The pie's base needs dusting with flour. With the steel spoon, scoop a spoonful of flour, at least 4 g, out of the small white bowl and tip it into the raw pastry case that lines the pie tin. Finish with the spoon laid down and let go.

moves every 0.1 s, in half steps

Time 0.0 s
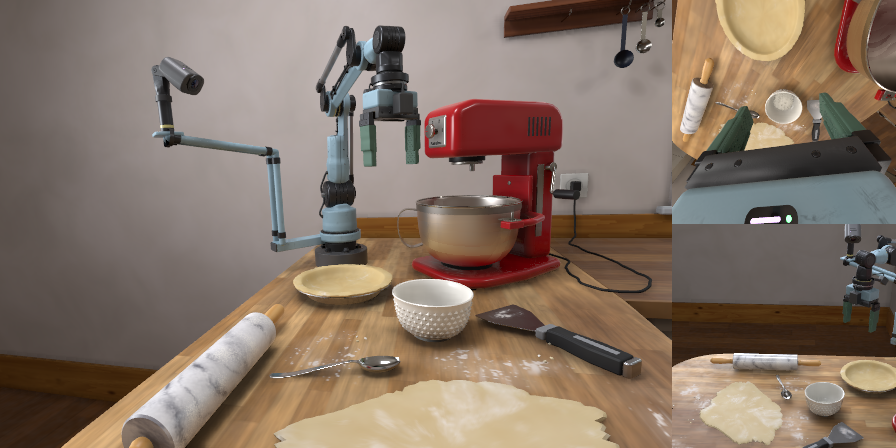C509 R526503427500600500586500551094

R500500500500500500495
R493508490499494498500
R482522476498486496487
R471538454494476494500
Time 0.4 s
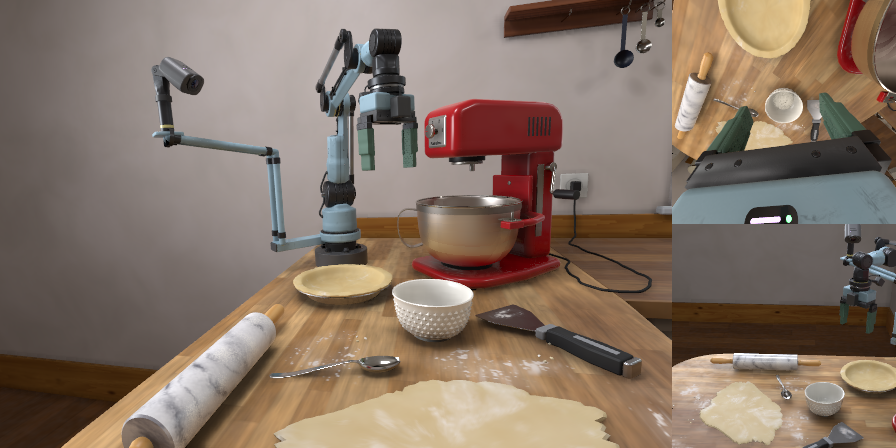C509 R524506425502600499583499556087

R460550440493470490480
R454558432493464490500
R453558430493464490492
R453558430491462491500
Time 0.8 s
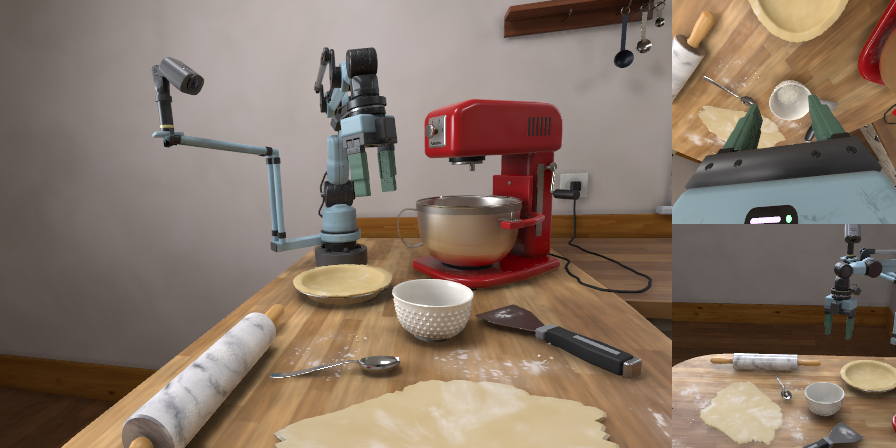C509 R516517412509599496568497574066

R453558430490462490492
R453560430492462489500
R454558432493464490493
R454558432491464491500
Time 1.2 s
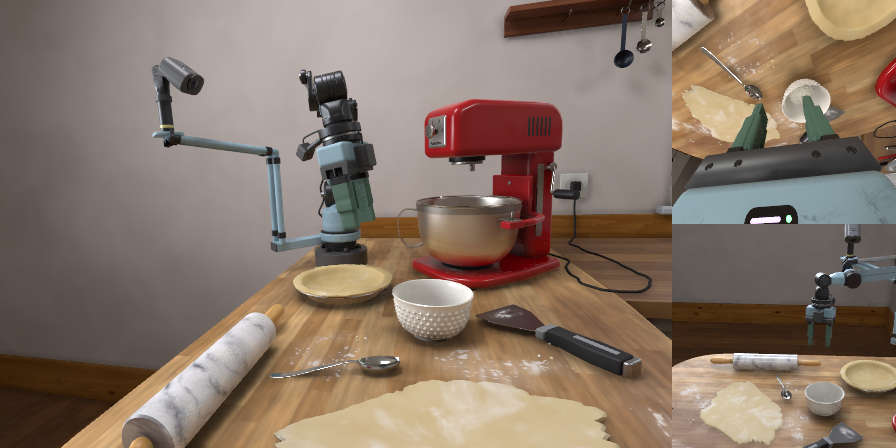C509 R507528398518598494547497588051

R454558432490462490492
R454558432492462489500
R454560432493462490495
R455566434491464491500
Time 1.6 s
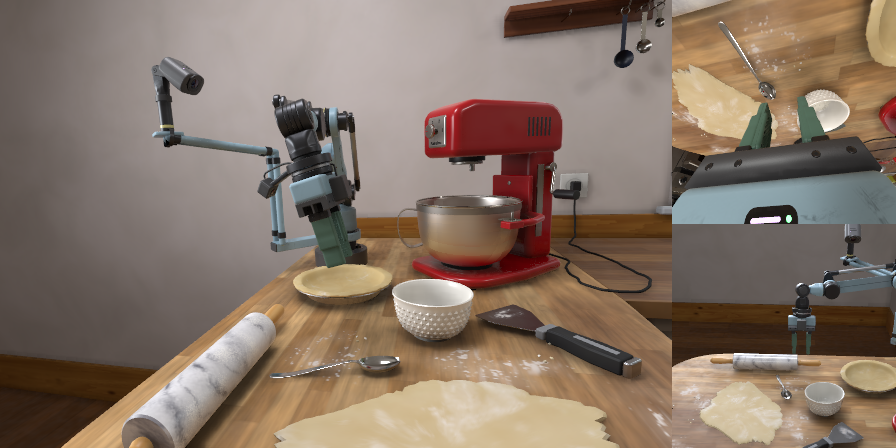C509 R498540385526596494523500597038

R457574437491466491500
R459584441491470491500
R462588448493474492500
R470582457495480496500
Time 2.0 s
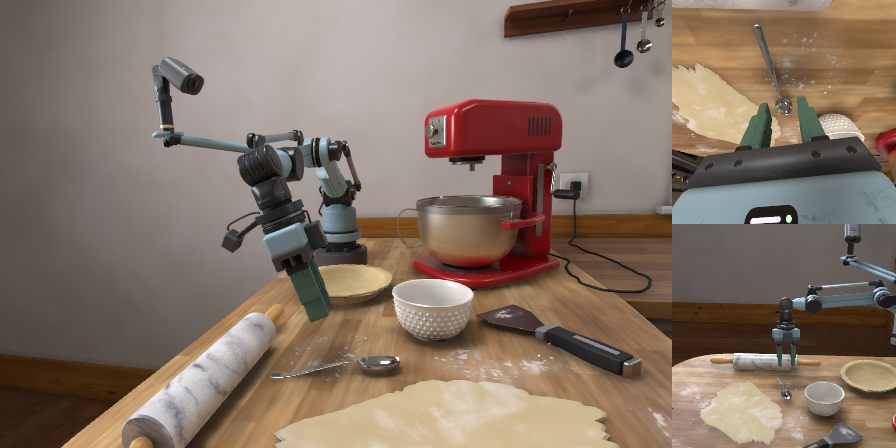C509 R490556373533594495503504600038

R478568469496486497497
R488544482497492499497
R493520492499496498497
R499506498500500500497
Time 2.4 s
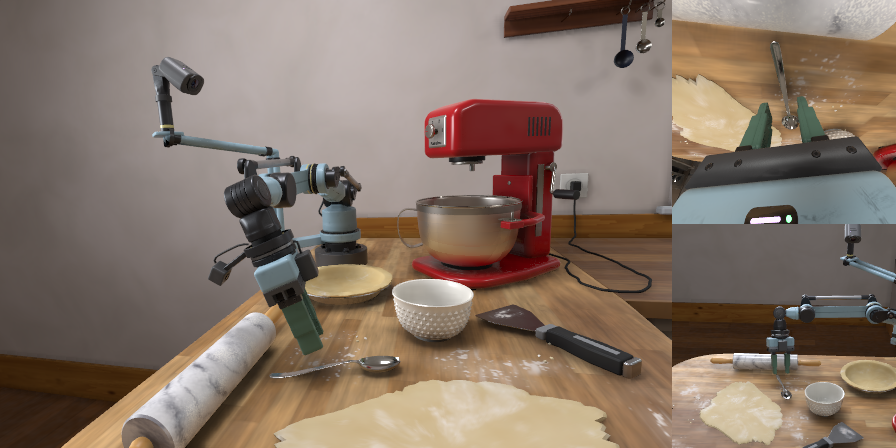C509 R488564370534594496498505600035

R500500500
hold
hold
hold
R500526500500500500494
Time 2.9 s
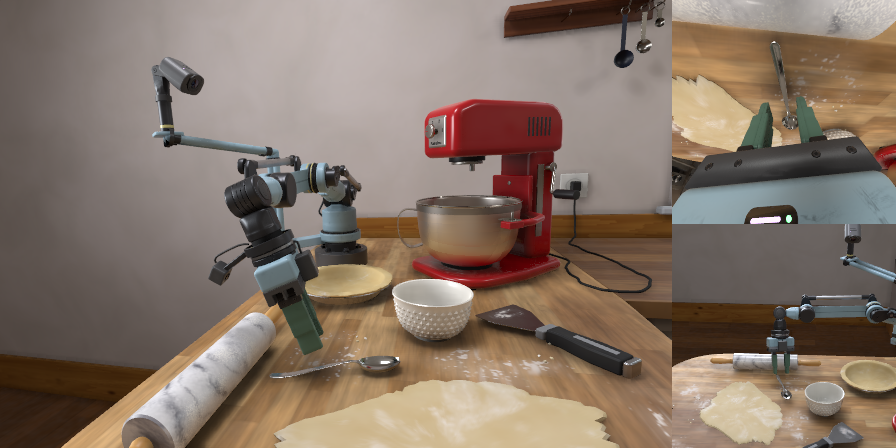C509 R488563370534594496498505600035

R500550500500498500489
R500558500
R500544500
R500526500
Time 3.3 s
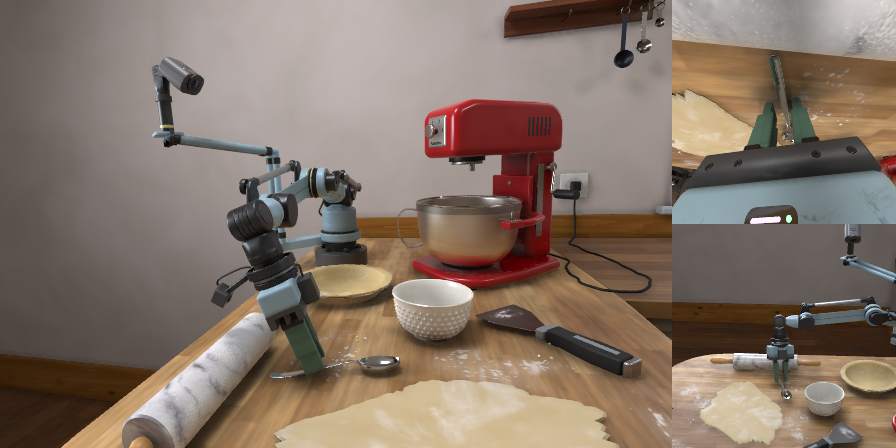C509 R488573370534594496498505600024

hold
hold
R500500500500500500476
hold
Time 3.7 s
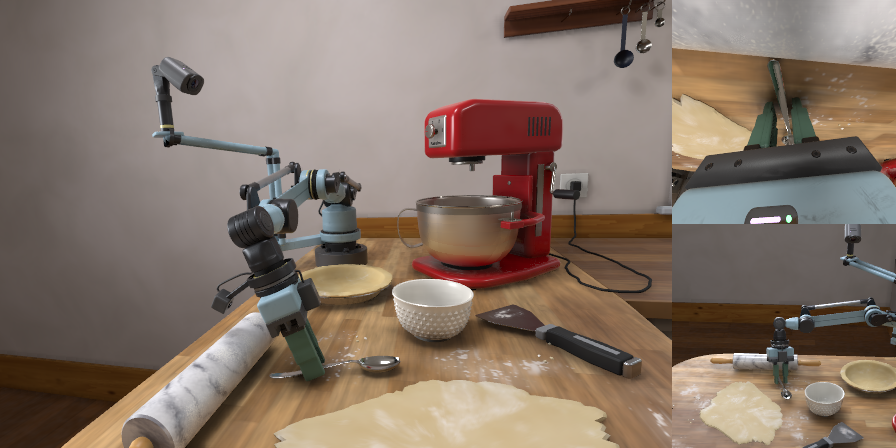C509 R488574370534594496498505600024

hold
hold
hold
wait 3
R499474498495498503500
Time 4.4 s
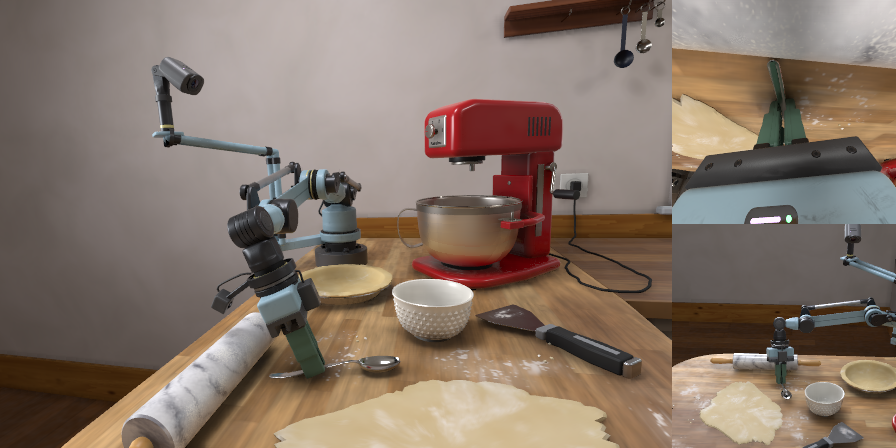C509 R488574370534594496498505600009

R500448496489496508500
R501426493481492515500
R500424491475488521500
R501420490470486525500
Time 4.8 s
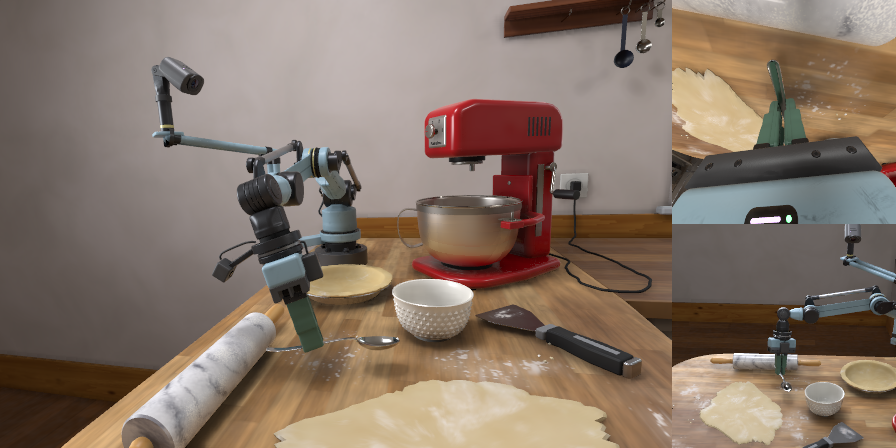C509 R488562369526596487492516598009

R504420491469486526500
R505422493470486525500
R507424496470486525500
R514430501470486525500
